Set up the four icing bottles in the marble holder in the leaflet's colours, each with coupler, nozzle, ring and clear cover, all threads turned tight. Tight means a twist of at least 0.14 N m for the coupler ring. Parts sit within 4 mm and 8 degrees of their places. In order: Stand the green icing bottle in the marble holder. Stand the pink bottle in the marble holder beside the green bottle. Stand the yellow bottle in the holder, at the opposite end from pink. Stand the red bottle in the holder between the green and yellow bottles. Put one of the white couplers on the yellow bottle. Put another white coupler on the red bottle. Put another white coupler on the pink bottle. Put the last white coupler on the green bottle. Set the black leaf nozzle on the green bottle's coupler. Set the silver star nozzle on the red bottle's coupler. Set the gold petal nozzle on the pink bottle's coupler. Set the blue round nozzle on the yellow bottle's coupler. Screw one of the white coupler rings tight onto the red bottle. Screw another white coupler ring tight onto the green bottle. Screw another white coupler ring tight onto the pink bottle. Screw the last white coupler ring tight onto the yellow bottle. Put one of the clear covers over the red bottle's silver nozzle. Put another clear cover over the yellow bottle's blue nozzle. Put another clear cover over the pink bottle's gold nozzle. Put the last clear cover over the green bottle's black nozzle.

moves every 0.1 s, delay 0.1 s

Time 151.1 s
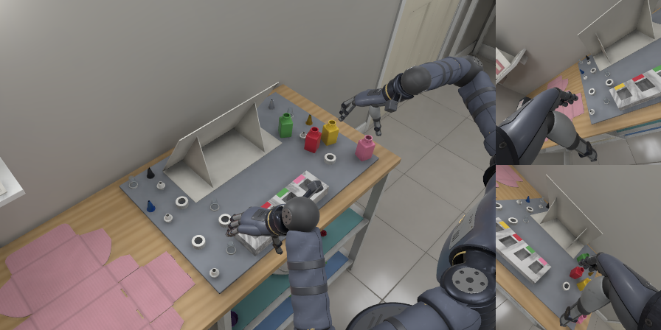C548 R585707482500600500418500557096t515488623i521606624m504606625r487607622l472604602e666683516 L509714388500600500582500443096t515512623i521394624m504394625r487393622l472396602e541710308

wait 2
R500501498498500500500
R501503496496500500500
R501504494493501500500
R502505491490502500500e505501501
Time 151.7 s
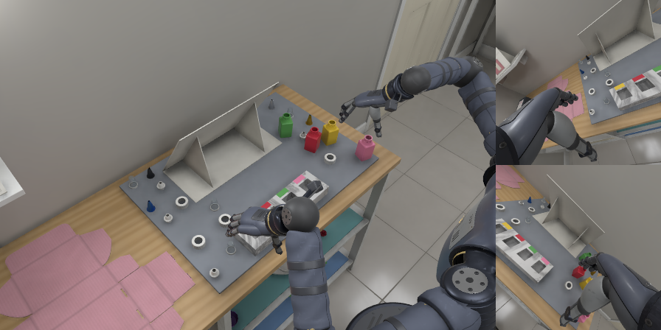C548 R585708480500600494418504557096t515488623i521606624m504606625r487607622l472604602e666684517 L509714388500600500582500443096t515512623i521394624m504394625r487393622l472396602e541710308

R503506488487502500500e507501501
R503507485484502499500e507502501
R503507483481504499500e509504502
R504505481478505499500e509504501
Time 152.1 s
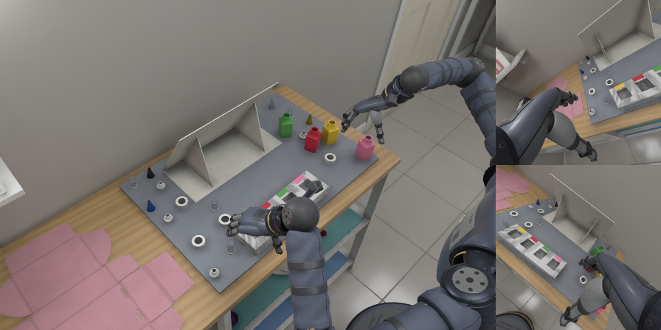C548 R586710474501597474420516558096t515488623i521606624m504606625r487607622l472604602e669684517 L509714388500600500582500443096t515512623i521394624m504394625r487393622l472396602e541710308

R505503479476506498500e510507502
R505500477473508498500e512507502
R505496475470510497500e514506502
R504491475467511496500e514505501
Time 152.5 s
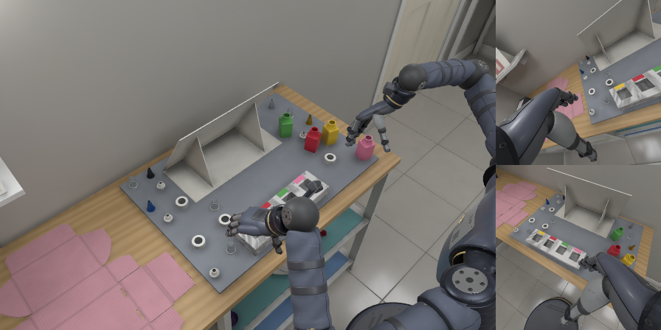C548 R588710463499580440428541556096t515488623i521606624m504606625r487607622l472604602e673687518 L509714388500600500582500443096t515512623i521394624m504394625r487393622l472396602e541710308

R503486477464513495500e515508501
R502481480462515493500e516509501
R500475485460516491500e515507500
R498470491457517490500e518508500
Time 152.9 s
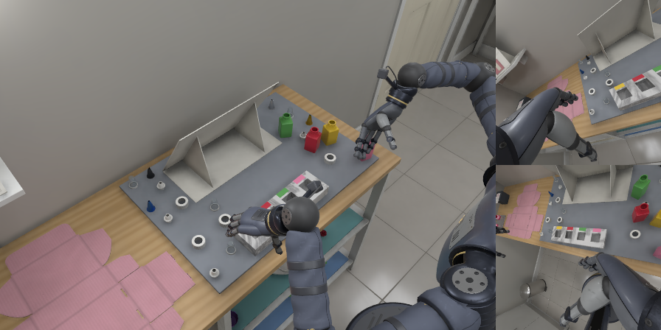C548 R589702452488538408444574537096t515488623i521606624m504606625r487607622l472604602e679690518 L509714388500600500582500443096t515512623i521394624m504394625r487393622l472396602e541710308

R495466498455519488500e518507499
R493463506454520486500e520507499
R490461516452521485500e519507498
R487461525450521483500e518507498
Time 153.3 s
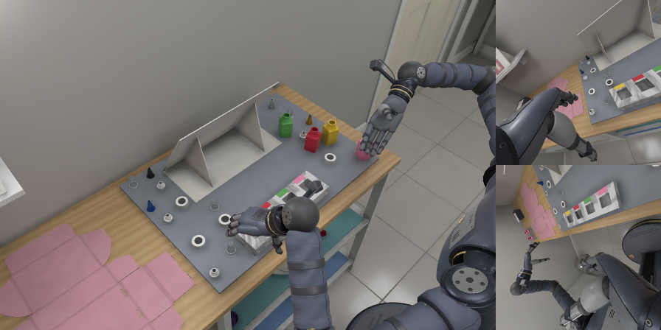C548 R586684452461478411466594491096t515488623i521606624m504606625r487607622l472604602e687693518 L509714388500600500582500443096t515512623i521394624m504394625r487393622l472396602e541710308

R483462531447521481500e514506498
R478463535444521480500e510503499
R475468536443520479500e502498499
R474477533444517479500
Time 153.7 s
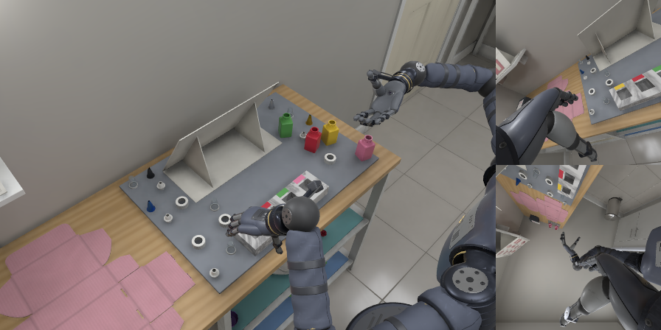C548 R576666468426442465479568430096t515488623i521606624m504606625r487607622l472604602e693694517 L509714388500600500582500443096t515512623i521394624m504394625r487393622l472396602e541710308

R475486529446515479500
R477495527447514479500
R480505525448513479500
R484515521449513479500
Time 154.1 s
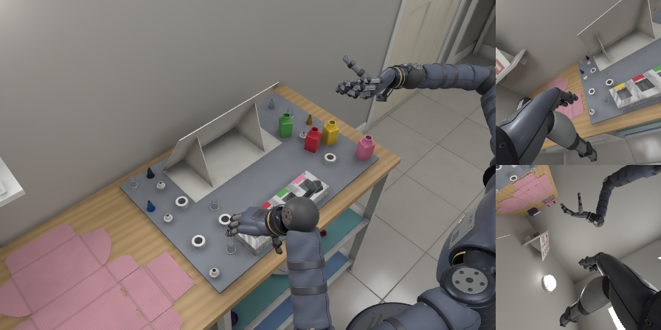C548 R564663484409468525472504404096t515488623i521606624m504606625r487607622l472604602e690692518 L509714388500600500582500443096t515512623i521394624m504394625r487393622l472396602e541710308

R488524518450513478500
R492530514451514478500e490495501
R496534509453515479500e488493500
R501537503457516479500e488494500
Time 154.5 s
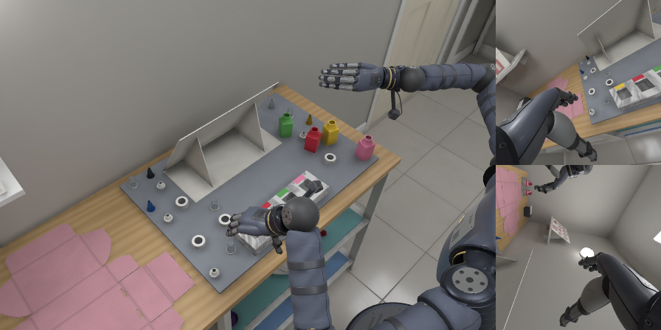C548 R559676492416529546446452431096t515488623i521606624m504606625r487607622l472604602e685690518 L509714388500600500582500443096t515512623i521394624m504394625r487393622l472396602e541710308

R506537500461517479500e490493500
R510534497464517480500e491493500
R513529495468518482500e489492499
R514524493473519483500e487491499
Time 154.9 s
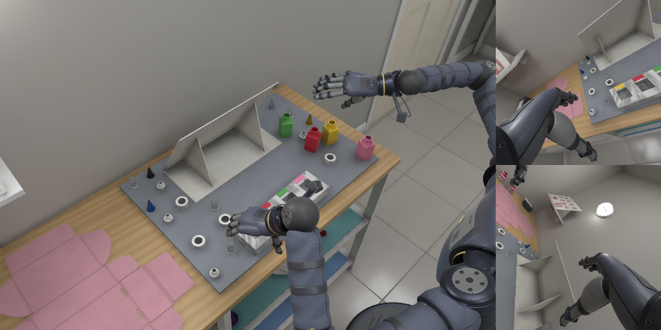C548 R564696491447579530415449486096t515488623i521606624m504606625r487607622l472604602e680687518 L509714388500600500582500443096t515512623i521394624m504394625r487393622l472396602e541710308

R515519492477518484500
R515515491481518485500
R516511492484517486500
R516508492487516488500
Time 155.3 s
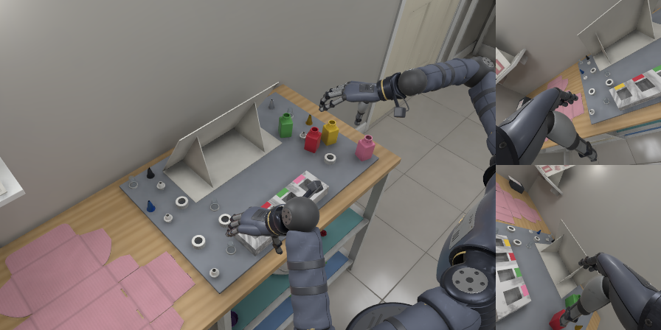C548 R572703487474595514407471524096t515488623i521606624m504606625r487607622l472604602e674683517 L509714388500600500582500443096t515512623i521394624m504394625r487393622l472396602e541710308

R516506493490515489500
R515505494492513490500
R514503495493512491500
R513502495494511492500
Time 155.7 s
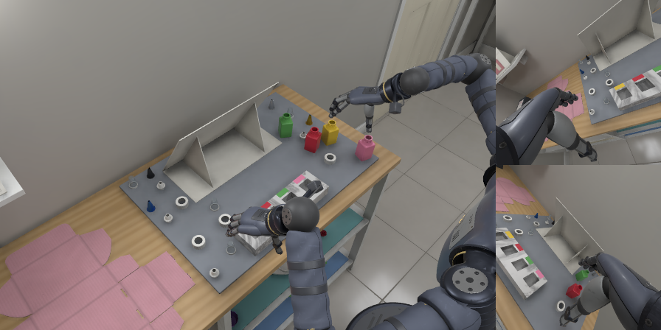C548 R579706484489599506411487544096t515488623i521606624m504606625r487607622l472604602e671681517 L509714388500600500582500443096t515512623i521394624m504394625r487393622l472396602e541710308

R511502496496509494500
R509501497498507495500
R507501497498505496500
R505500498499503497500
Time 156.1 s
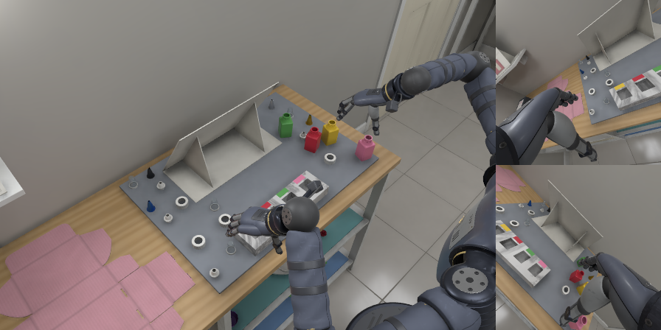C548 R584707482498600501417498555096t515488623i521606624m504606625r487607622l472604602e669679516 L509714388500600500582500443096t515512623i521394624m504394625r487393622l472396602e541710308

hold
hold
hold
B500500503
B501500511
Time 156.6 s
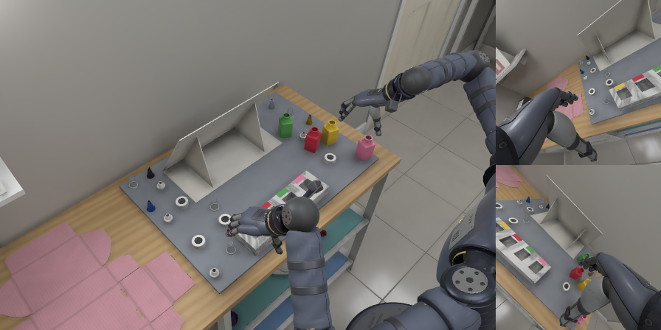C548 R585707482500600500418500557096t515488623i521606624m504606625r487607622l472604602e668678516 L509714388500600500582500443096t515512623i521394624m504394625r487393622l472396602e541710308

B502500521
R499500499 B502500530
L499500498 B503500538
R499500499 B504500546
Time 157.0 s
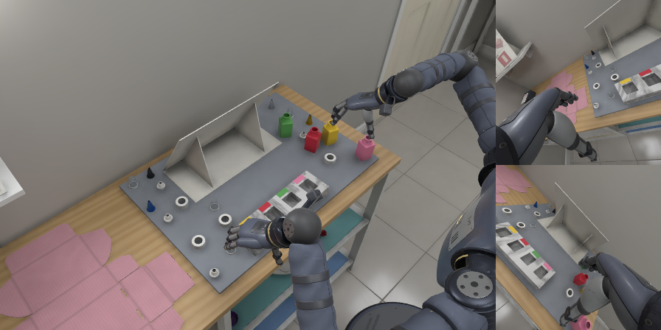C548 R575707476500600500413500549096t515488623i521606624m504606625r487607622l472604602e656678516 L508714375500600499587500450096t515512623i521394624m504394625r487393622l472396602e547710298

B504500554
L500500499 B504500561
R500500499 B505500566
B506500570
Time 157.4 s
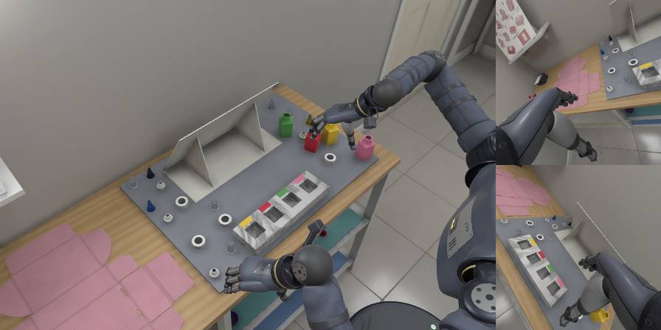C548 R560707462500600500406500535096t515488623i521606624m504606625r487607622l472604602e637678515 L509714352500600499593500464096t515512623i521394624m504394625r487393622l472396602e557710285

R500500499 B506500575
R500500499 B506500578
L501500499 B507500580
L501500499 B507500581
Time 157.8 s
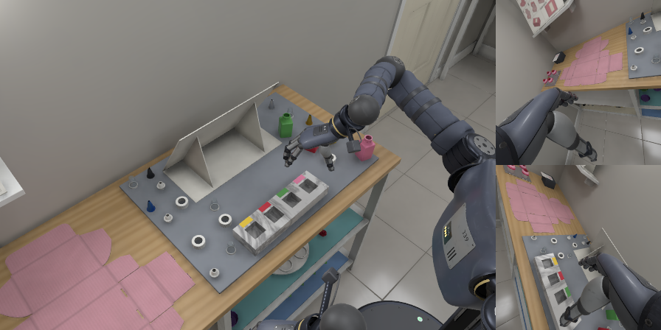C548 R539707434500600500400500510096t515488623i521606624m504606625r487607622l472604602e596678504 L519714315500600500599500490096t515512623i521394624m504394625r487393622l472396602e586710260

B506500581
B506500579
B506500577
B506500574
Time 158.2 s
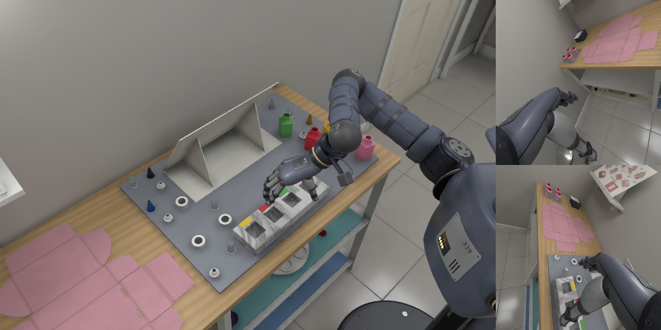C548 R528707405500600500401500486096t515488623i521606624m504606625r487607622l472604602e566678486 L536714284500600500599500514096t515512623i521394624m504394625r487393622l472396602e614710247

B506500570
B506500564
B505500558
B504500551
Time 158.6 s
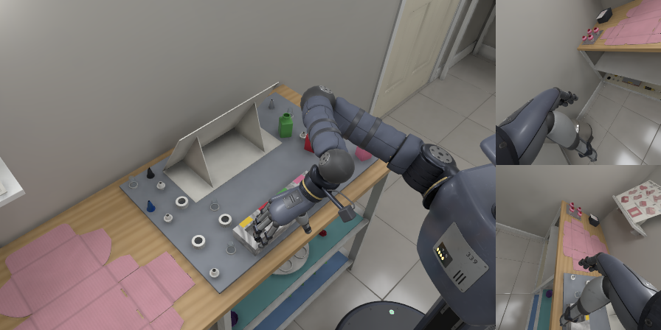C548 R523707379500600500406500466096t515488623i521606624m504606625r487607622l472604602e545678466 L555714262500600500594500533096t515512623i521394624m504394625r487393622l472396602e639710242

L500499501 B503500543
R500500502 B503500534
R500500502 L499500502 B502500525
B501500516
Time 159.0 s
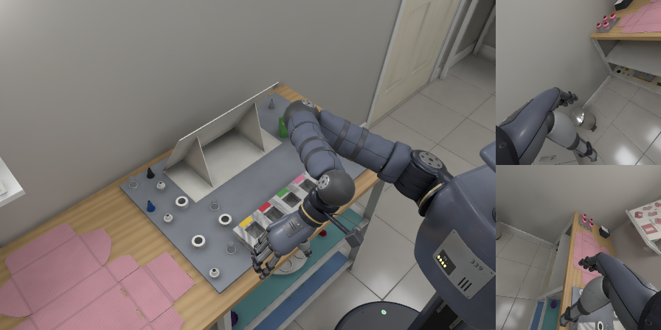C548 R523707365500600500410500456096t515488623i521606624m504606625r487607622l472604602e535678454 L568714252500600500590500543096t515512623i521394624m504394625r487393622l472396602e653710241

R500500502 L499500502 B501500507
B506500495
B515500481
R497501500 B526499466
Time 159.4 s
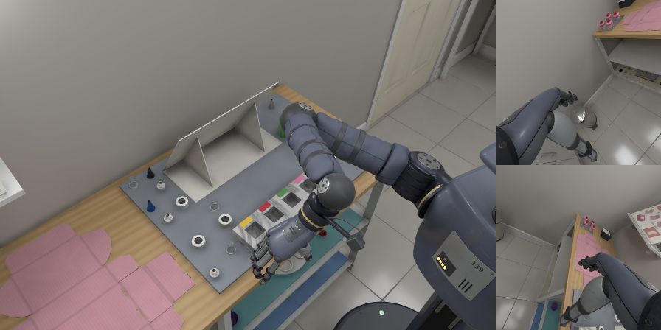C548 R523706365499600500410499456096t515488623i521606624m504606625r487607622l472604602e533678453 L567713252500600500590500543096t515512623i521394624m504394625r487393622l472396602e653710241

R494502500500501499500 L494502500 B537498453
B546498443
R497502501 B552497437
L498500501 B554497432
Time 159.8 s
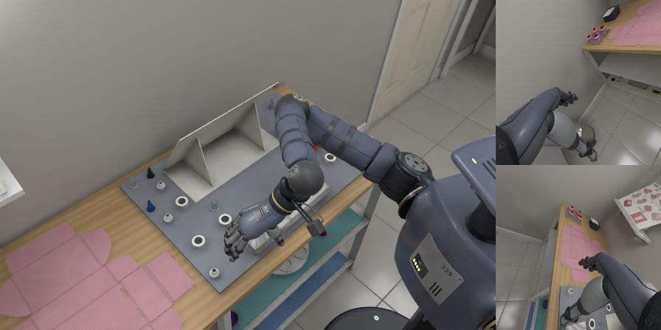C548 R502707380500600500403500474096t515488623i521606624m504606625r487607622l472604602e529678466 L525714261500600500596500526096t515512623i521394624m504394625r487393622l472396602e607710235

R500500502 B554497431
B551497435
B546497441
B538498452
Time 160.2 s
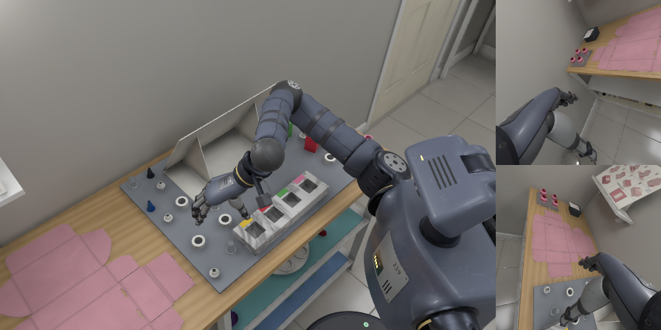C548 R485707400500600500400500492096t515488623i521606624m504606625r487607622l472604602e528678477 L486714279501600500600499509096t515512623i521394624m504394625r487393622l472396602e568710237

B528499466
R504498498 L505498498 B516499480
B506500491
L505498497 B500500491
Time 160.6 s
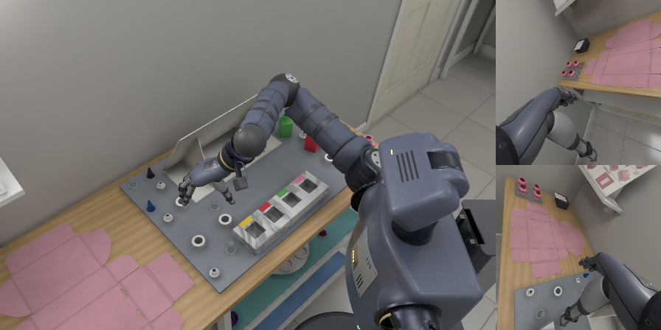C548 R477707411500600500400500501096t515488623i521606624m504606625r487607622l472604602e528678485 L467714290501600499600499500096t515512623i521394624m504394625r487393622l472396602e540710242

B499500481
L500500502 B499500468
R498501503 B500500457
B500500448
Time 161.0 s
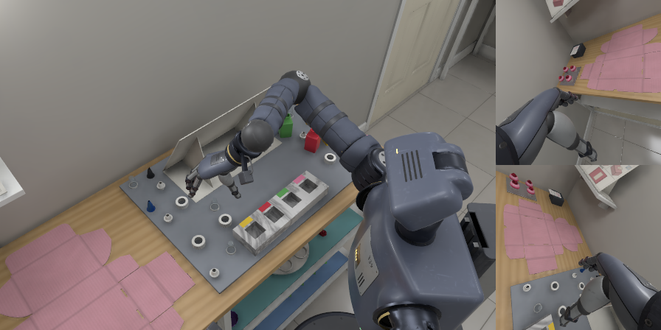C548 R481707418500600500400500507096t515488623i521606624m504606625r487607622l472604602e534678488 L464714298500600500600500493096t515512623i521394624m504394625r487393622l472396602e534710245

L500499501 B500500441
R502499500 L501499500 B500500435
B500500430
L500500501 B500500426
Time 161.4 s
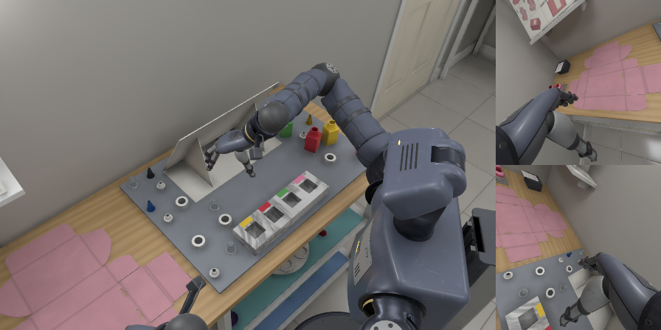C548 R492707439500600500403500526096t515488623i521606624m504606625r487607622l472604602e555678498 L453714324500600500597500475096t515512623i521394624m504394625r487393622l472396602e513710258

L500500502 B500500423
R501500501 B500500422
B500500423
B500500425
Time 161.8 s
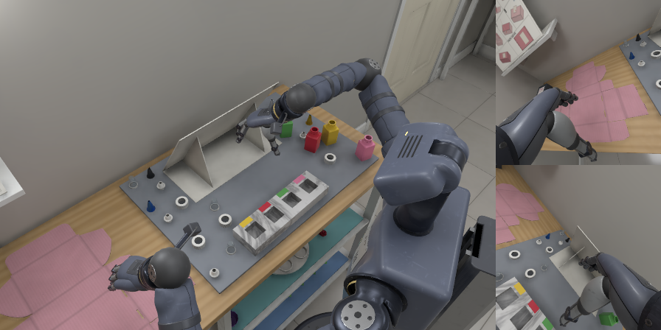C548 R514707465500600500414500550096t515488623i521606624m504606625r487607622l472604602e595678505 L446714365500600499587499450096t515512623i521394624m504394625r487393622l472396602e485710288

B499499429
B499499435
L500500499 B500499442
B500499450
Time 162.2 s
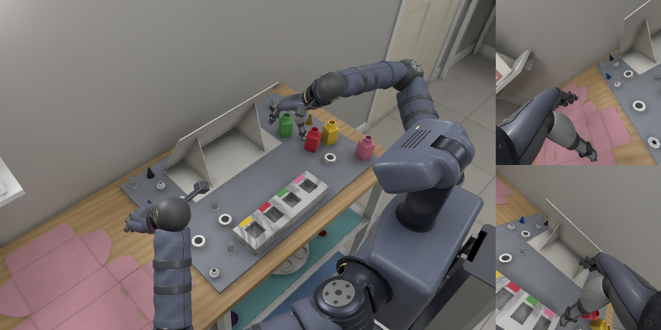C548 R533707478500600500424500565096t515488623i521606624m504606625r487607622l472604602e617678504 L448714392500600499576499435096t515512623i521394624m504394625r487393622l472396602e473710307

R499500499 L499500499 B500499459
B500499469
R499500499 L500500498 B500499480
B500499491
